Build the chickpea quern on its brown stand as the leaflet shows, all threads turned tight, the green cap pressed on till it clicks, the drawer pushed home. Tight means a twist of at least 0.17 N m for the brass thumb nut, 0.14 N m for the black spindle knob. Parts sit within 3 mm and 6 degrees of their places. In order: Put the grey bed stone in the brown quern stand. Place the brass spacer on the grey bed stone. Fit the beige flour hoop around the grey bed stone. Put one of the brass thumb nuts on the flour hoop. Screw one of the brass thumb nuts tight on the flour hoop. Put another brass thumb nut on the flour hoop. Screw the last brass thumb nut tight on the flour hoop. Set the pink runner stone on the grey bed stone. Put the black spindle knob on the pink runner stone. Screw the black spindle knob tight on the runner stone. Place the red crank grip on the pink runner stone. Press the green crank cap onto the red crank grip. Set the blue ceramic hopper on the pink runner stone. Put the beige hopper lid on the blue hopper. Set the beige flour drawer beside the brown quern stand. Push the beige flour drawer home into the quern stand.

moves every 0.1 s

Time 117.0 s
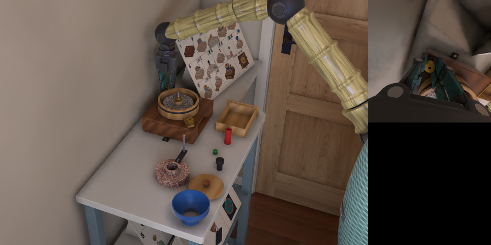C537 R485766663500600500594500467021e580656608

R500499499500543500500
R500499499501553500500
R500499498501551499500
R500499499501532499500
hold
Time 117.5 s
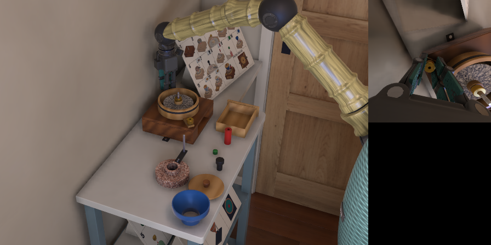C537 R485766663501600500549500413021e572657597

hold
R500499499500501500500
R500499499500501500510
hold
hold
hold
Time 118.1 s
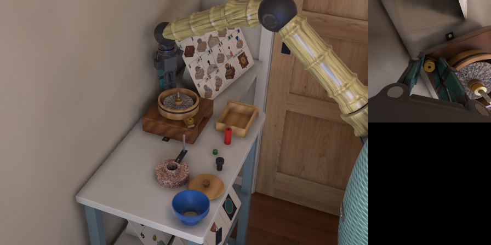C537 R485766663501600500547500412031e572657596

hold
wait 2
R500500500500477500500e510498515
R501500500500454500500
R501499500500446500500
R500500499500446500500
